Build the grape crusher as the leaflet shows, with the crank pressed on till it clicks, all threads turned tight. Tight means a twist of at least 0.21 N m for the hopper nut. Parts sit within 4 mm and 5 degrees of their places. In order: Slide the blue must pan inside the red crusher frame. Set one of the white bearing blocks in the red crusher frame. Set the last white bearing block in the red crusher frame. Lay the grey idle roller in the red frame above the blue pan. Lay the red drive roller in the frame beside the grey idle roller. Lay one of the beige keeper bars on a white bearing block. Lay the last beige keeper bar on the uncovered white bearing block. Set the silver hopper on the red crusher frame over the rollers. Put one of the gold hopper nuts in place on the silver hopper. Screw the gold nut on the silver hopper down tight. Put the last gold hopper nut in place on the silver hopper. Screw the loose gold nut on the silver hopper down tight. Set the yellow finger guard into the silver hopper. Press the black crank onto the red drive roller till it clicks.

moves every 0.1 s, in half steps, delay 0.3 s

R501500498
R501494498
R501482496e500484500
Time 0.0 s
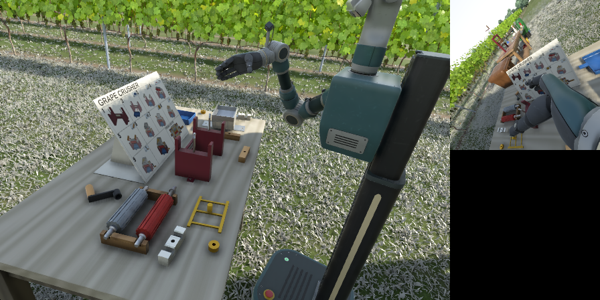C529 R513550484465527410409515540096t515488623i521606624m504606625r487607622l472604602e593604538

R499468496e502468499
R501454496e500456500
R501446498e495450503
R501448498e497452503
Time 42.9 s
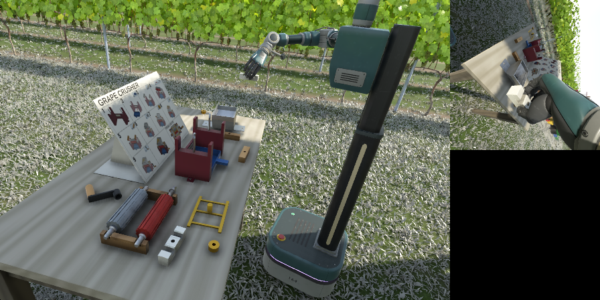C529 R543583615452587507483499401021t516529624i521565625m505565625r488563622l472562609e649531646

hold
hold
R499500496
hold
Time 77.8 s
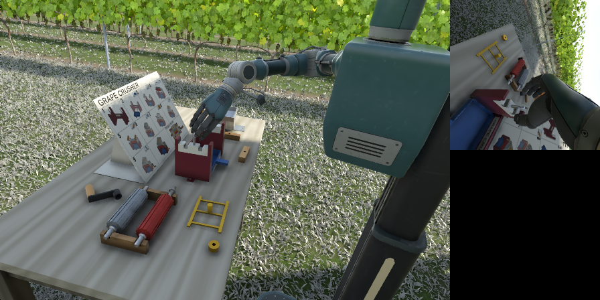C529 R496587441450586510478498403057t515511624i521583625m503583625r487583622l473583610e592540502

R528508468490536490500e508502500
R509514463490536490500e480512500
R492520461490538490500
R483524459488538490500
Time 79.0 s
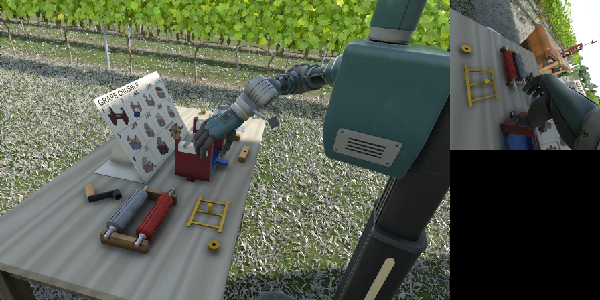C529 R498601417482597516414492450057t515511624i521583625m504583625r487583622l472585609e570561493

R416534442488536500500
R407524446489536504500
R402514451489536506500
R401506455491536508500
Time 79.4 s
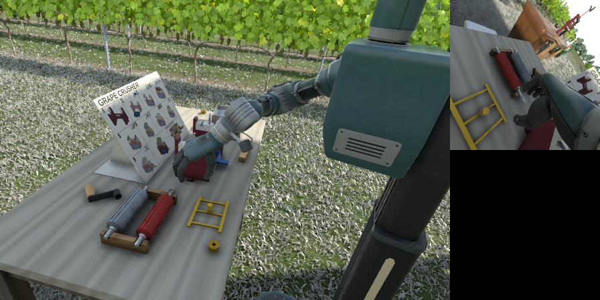C529 R483611403489599510403492476057t515511624i521583625m504583625r487583622l472585609e554575477

R404502461493534508500e441510422
R415502465493530508500e448502429
R427500472493526508500
R442500477495520507500
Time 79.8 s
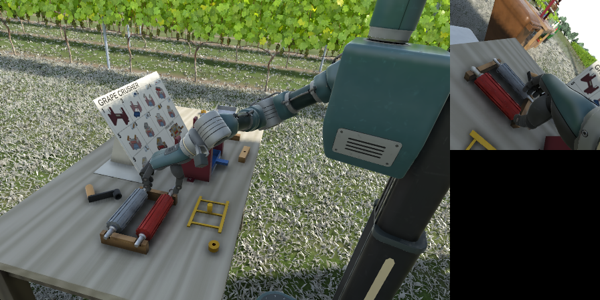C529 R463614393487599506401487502057t515511624i521583625m504583625r487583622l472585609e541580459

R457500482497514505500
R470500486497510505500
R484500493498506502500
hold
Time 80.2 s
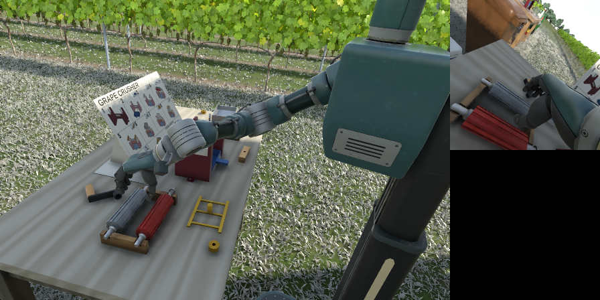C529 R449614388484599504403484518057t515511624i521583625m504583625r487583622l472585609e534580447

hold
hold
hold
hold
hold
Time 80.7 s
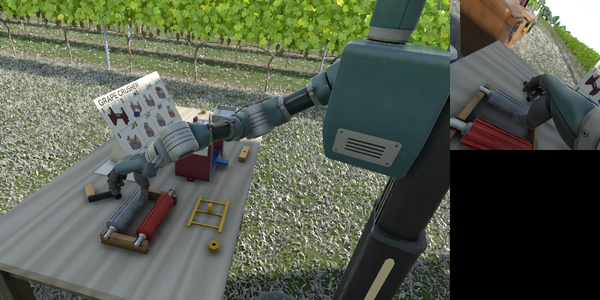C529 R447614387483599504404483521057t515511624i521583625m504583625r487583622l472585609e533580445

hold
R502500500
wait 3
R496522501
R492544502
R492556502
R494552501e506512491
R498542500e505508493
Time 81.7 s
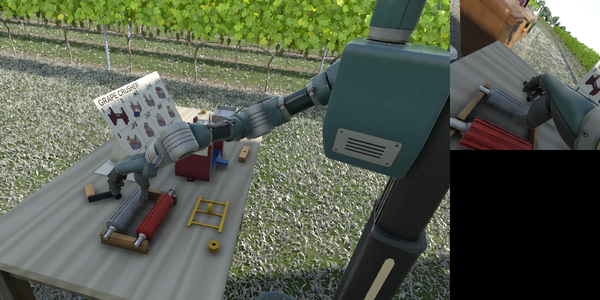C529 R446617388483599504404483521057t515511624i521583625m504583625r487583622l472585609e534582444

R500530500e503506495
R500516500e501504496
Re500500498
hold
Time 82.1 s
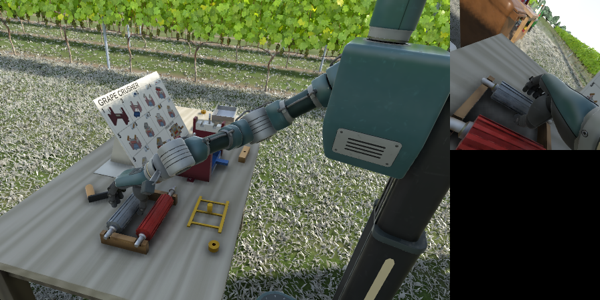C529 R445627388484599504404483521057t515511624i521583625m504583625r487583622l472585609e535584443

hold
R502500498500502500500t500503500i500497500m500497500r500497500l500498500
Rt500509500i500492500m500491500r500492500l500493500
Rt500512500i500488500m500488500r500488500l500489500
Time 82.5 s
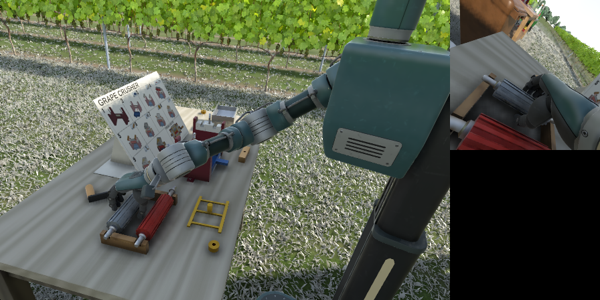C529 R445628388483599504404483521057t515511624i521583625m504583625r487583622l472585609e535584443

Rt500511500i500488500m500489500r500488500l500490500
Rt500503500i500499500m500500499r500495500
Rt501515497i500496499m500500499r500497499
Rt502530491i500489497m500496498r501497499
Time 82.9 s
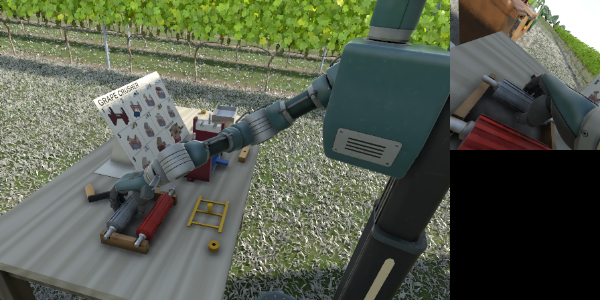C529 R445629388484599504404483522039t515519625i521573625m504573626r487573622l472576610e535584442

Rt504537486i500483495m500492497r501494498
Rt503534487l500498499
Rt504537486i499480494m500488497
Rl500497500
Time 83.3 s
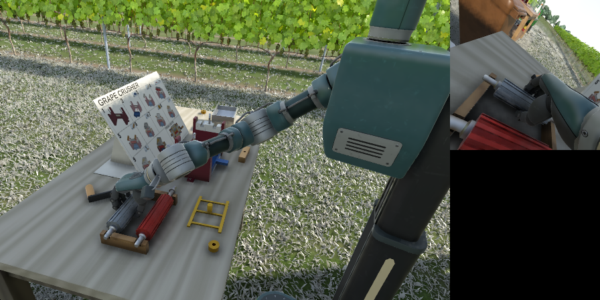C529 R445629388484599504404483522034t515522624i521570625m504572625r487572622l472573610e535584442

Rt503537486l500497500
R500498500m500490497l501497500
R500494500l501497500
R501472504
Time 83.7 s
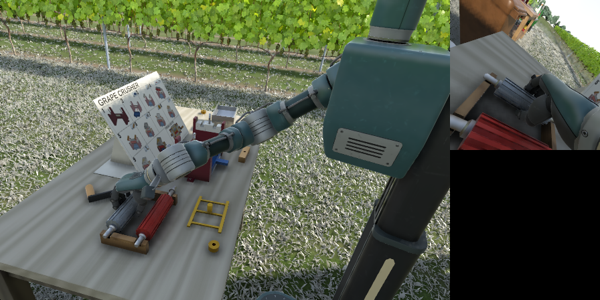C529 R445629388483599504404483521032t516523624i521569625m504570625r488571621l472572609e535584442

R506444509500500502500
R515422521501500504500
R524410536501500506500t501536486e503476553
R528408547501500506500e507472562
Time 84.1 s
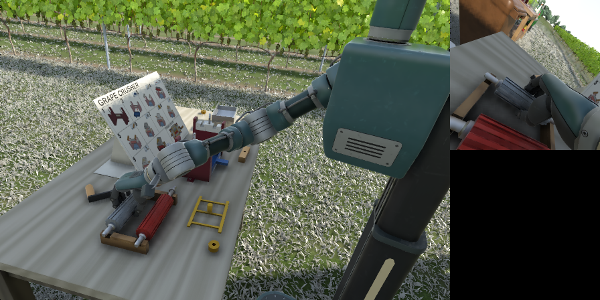C529 R445625389483599504404483522032t517523624i521570625m504570625r488571621l473570609e535583444

R529408551501500506500e513472561
R529412553501500506500t500535487i500481495e516474558
R530414555502498508500e518472558
R529418561502500508500e525472560
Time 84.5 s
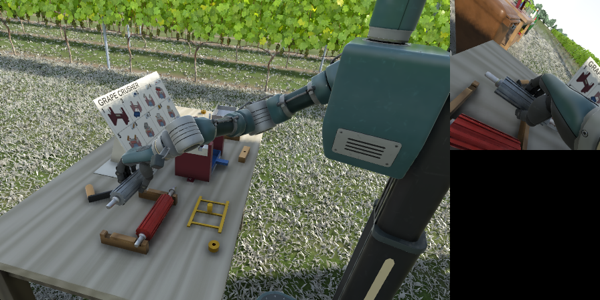C529 R450607397479598504405479521032t517523624i521570625m504570625r488571621l473570609e537578456

R529426570502500508500t499533488i499482495r500496499e531470563
R527444582504500507500t499532489i499483495m501491497
R525462591504500507500t499531489
R520480598502500508500t498531490i500484496
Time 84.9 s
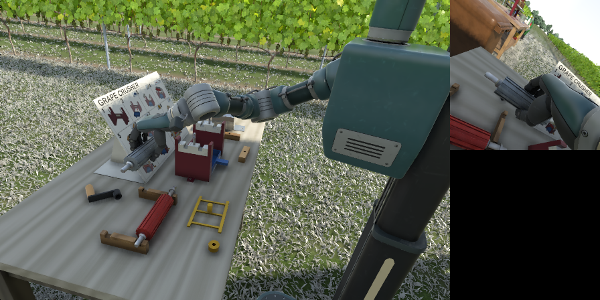C529 R456590410474596505406473521032t517523624i521570625m504570625r487571621l473570609e542572469

R519492600502500508500e581486565
R521500602502500510500e586482560
R523498599502500512500t498531490e589482553
R525498599502500512500t499531490m500492498r501496500e591482546
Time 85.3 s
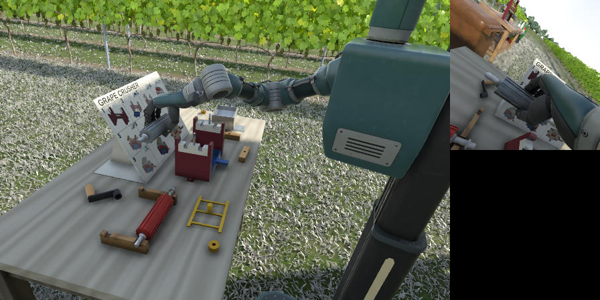C529 R460583431468595506408467520033t517523624i521570625m504570625r487571621l473570609e557569483

R529500598502500512500t499530490i499486496e594480540
R542506591505500513500e603480534
R557514576505500513500e608480527
R568520543502500510500t499531490i500485496r500495499
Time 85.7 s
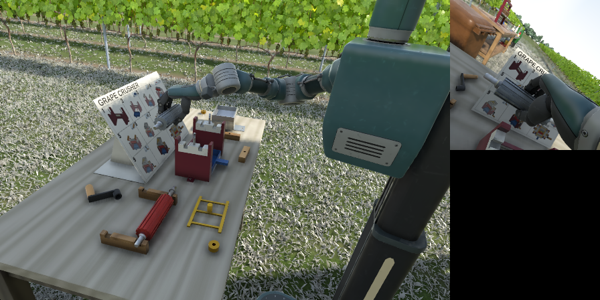C529 R464583453460592507411460520033t516522624i521569625m504570625r487571622l473571609e576565493

R570524514502500508500
R559528498
R544532495500500502500
R523530495500500502500
